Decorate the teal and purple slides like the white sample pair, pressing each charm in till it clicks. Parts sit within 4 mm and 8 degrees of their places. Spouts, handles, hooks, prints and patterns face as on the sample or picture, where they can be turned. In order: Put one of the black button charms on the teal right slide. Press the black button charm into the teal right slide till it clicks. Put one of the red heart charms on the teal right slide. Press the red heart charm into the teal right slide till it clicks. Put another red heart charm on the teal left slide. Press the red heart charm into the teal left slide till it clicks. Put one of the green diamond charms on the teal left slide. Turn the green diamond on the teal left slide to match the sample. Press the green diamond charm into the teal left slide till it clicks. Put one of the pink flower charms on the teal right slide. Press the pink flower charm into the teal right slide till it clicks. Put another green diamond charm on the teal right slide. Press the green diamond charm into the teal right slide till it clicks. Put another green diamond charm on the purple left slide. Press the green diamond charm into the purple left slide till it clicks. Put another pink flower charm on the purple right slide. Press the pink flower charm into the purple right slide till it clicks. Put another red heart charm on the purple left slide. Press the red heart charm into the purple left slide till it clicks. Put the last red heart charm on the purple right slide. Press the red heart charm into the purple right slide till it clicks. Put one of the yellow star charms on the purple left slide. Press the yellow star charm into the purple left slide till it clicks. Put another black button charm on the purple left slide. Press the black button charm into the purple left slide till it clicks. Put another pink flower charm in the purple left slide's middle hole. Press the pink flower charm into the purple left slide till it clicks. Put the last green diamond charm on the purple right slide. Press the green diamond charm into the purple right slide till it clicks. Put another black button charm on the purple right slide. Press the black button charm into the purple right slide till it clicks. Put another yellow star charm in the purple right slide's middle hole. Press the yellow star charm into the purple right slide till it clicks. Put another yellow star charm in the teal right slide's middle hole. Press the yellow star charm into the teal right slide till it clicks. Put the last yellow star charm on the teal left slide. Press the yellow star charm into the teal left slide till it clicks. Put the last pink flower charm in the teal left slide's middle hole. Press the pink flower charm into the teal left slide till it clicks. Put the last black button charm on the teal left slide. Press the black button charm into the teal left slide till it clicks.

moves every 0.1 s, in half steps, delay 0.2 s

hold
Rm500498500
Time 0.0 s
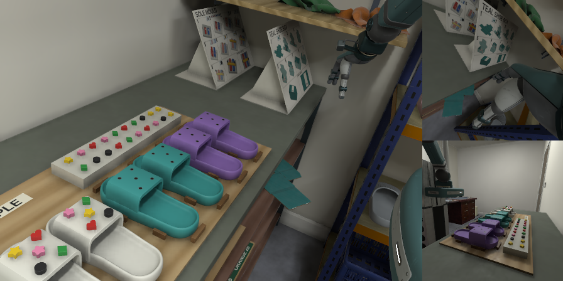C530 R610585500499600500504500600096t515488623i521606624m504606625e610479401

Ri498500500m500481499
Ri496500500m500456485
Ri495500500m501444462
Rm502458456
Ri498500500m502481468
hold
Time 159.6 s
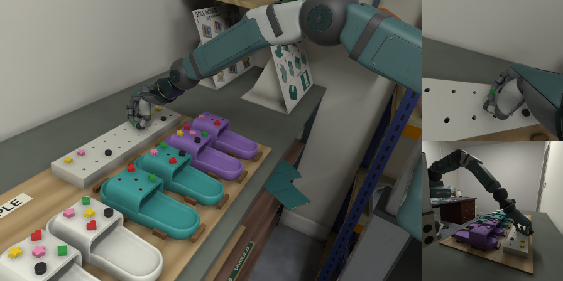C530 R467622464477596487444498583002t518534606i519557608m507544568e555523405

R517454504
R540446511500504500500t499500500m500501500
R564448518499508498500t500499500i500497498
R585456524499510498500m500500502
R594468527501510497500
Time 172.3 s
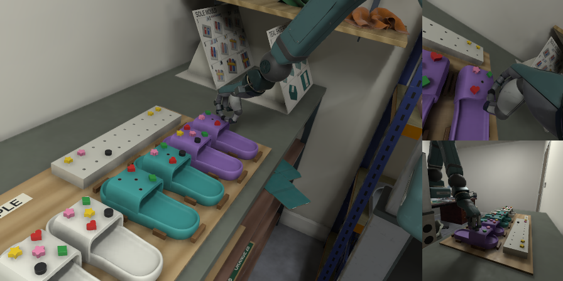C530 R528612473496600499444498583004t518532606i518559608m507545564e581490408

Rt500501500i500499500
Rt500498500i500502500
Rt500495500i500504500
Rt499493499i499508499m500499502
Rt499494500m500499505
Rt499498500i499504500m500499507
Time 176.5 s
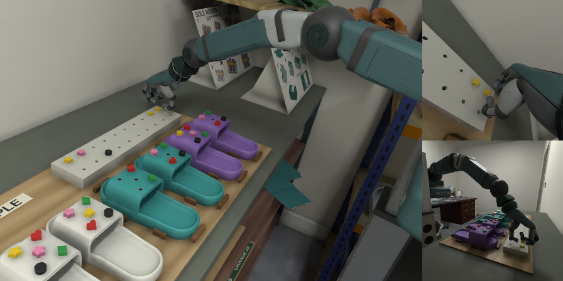C530 R480619491508598518414498550014t517527606i517567608m507544574e561532414

hold
hold
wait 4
R498514501t500504500i500495500
R496526502
R496524502i501495500
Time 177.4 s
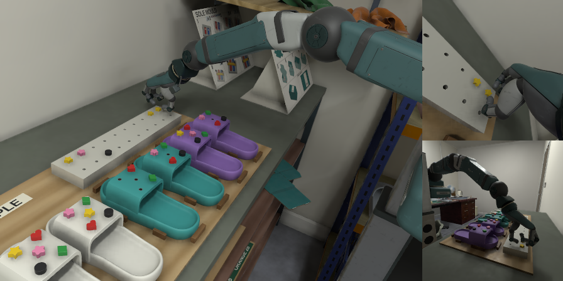C530 R480620492508598518414497550013t517527606i517566608m507544574e561533414

R498506501500500500500t501502500i501495500
Ri500496501
R500502500t500498500
Rt500500499i500499499
Rt500502498i501498498m500500497
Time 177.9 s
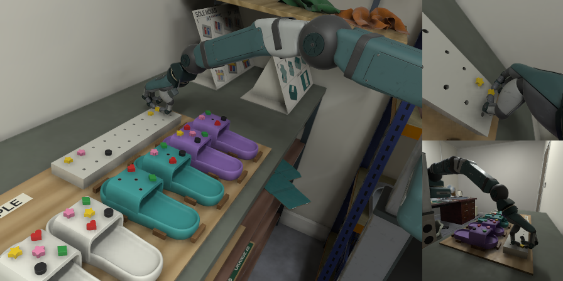C530 R480622492508598518414497550007t518530606i518560608m507543574e560536414

R502502499t500503499
Rt500503499i500497499m500500497
Rm500500497
Rt500502500m500500497
R500492500m500500497
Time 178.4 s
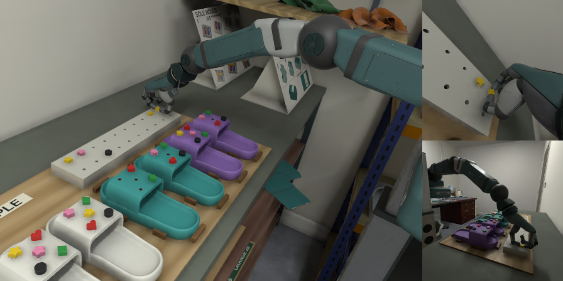C530 R480622492508598518414498550005t518532605i518560607m507544570e560536414

R502482499m500500497
R506466498
R515452494502498499500m500500497
R538442481503498497500
R561442469503498497500
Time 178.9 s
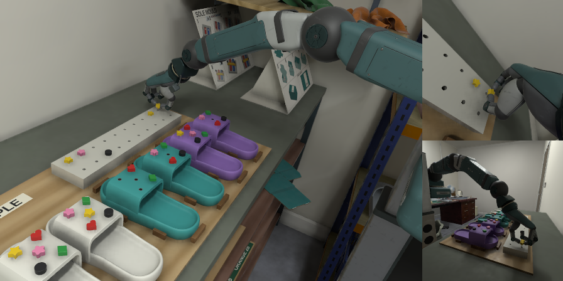C530 R481616491508598519413498550005t518532606i518560607m507544566e561528414

R580454459
R589470455501502497500
R595484452501502497500
R596494454503502497500
R590502457
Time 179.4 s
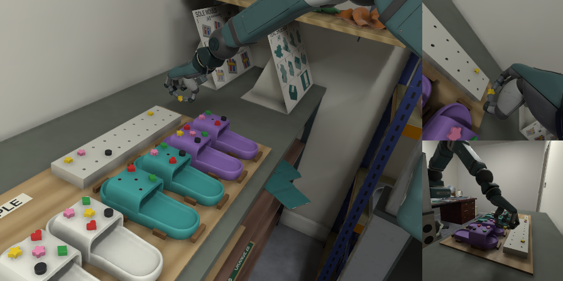C530 R501606481510597522413498550005t518532606i518560607m507544564e570500408

R579506461501502497500
R562508471501502497500
R544506481501500497500
R525504491
hold
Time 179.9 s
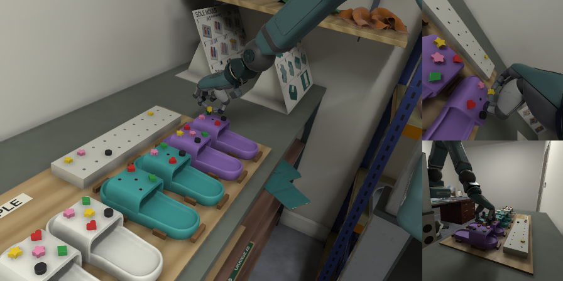C530 R519607472511596524414498551005t518532606i518560607m507544564e578489404

hold
R500500500
hold
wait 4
R500508500
R499518498
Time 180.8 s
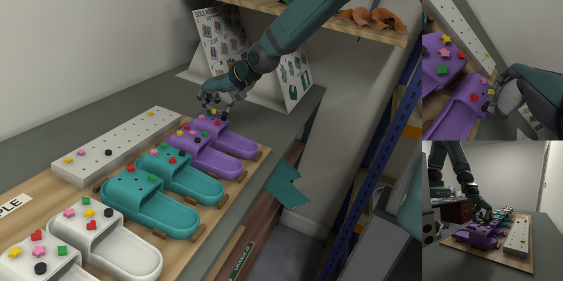C530 R520607472512596524414498551005t518532606i518560607m507544564e578489404

R499520498
R498514501
R500512500
R500512500
R500508500
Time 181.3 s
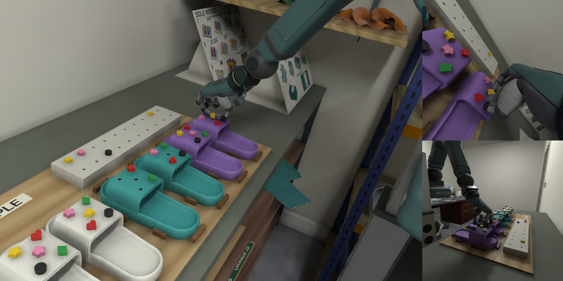C530 R520611472512596524414498550005t518532606i518560607m507544564e577491406

hold
hold
hold
R500500500
hold
hold
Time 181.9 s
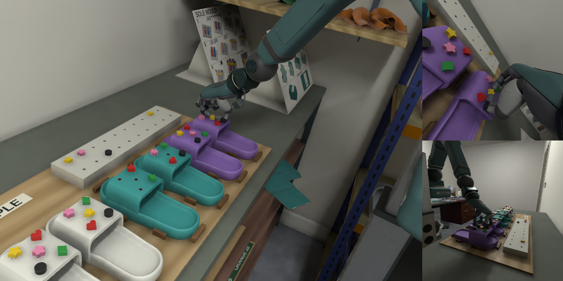C530 R520612472512596524414498550005t518532606i518560607m507544564e577492406

Rt500501499i500498499
Rt500500499i500499500
Rt500498500i500502500
Rt500495502i500504500
Rt500495500i500505499
Rm500500501
Ri499502500m500500505
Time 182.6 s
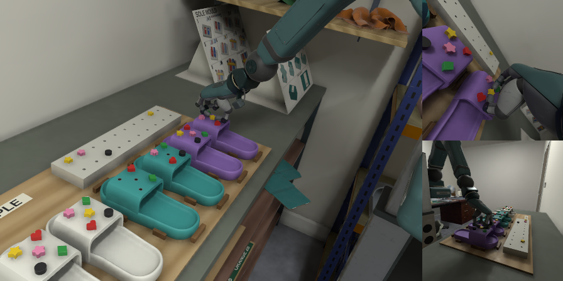C530 R520612472512596524414498550010t518529607i518563607m507544564e577492406

Ri499501501m500500506
R500494500499500498500m499500506
R500480500496500495500m499500505
R508476494492500492500
R526486484492500491500m500500503
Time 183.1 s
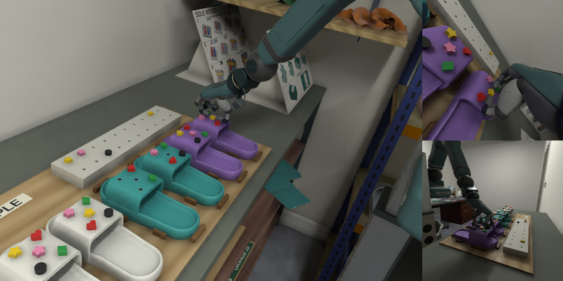C530 R520611472513597523414499550014t518526606i517567608m506543571e577491406

R530498483492500492500
R518500490
hold
hold
hold
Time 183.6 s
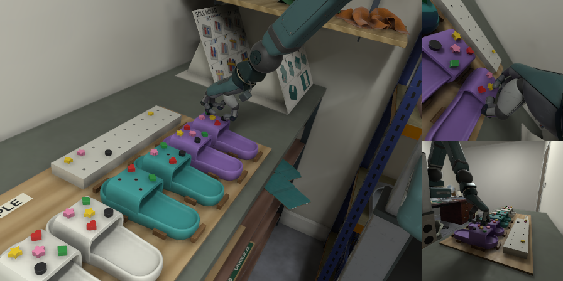C530 R525609469518597518414507550014t518526606i517567608m506543574e579488404

hold
R500508500
R500516500497500499500
R500534500491500493500
R502548499486500489500
R505548496486500489500i499503503
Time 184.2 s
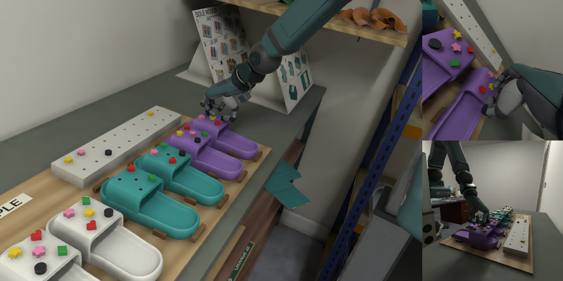C530 R524610469519597516414508550013t518526606i518565605m506543574e578490405

R508538492492500492500
R511508491502498499500i498508509
R508478494511498506500i497510510
R485472506509498507500i498509509
R454478520504498505500i499504503
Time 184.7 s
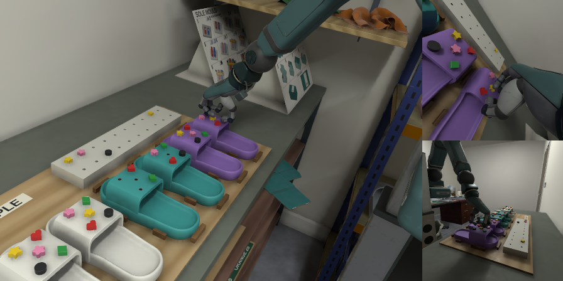C530 R524610468518597516414508551014t518526606i517567608m506543574e578489404

R422490527500498504500i501498498
R402496530498496505500i501496497
R395502528
R395508528498496505500
R395516528499498507500i500499499
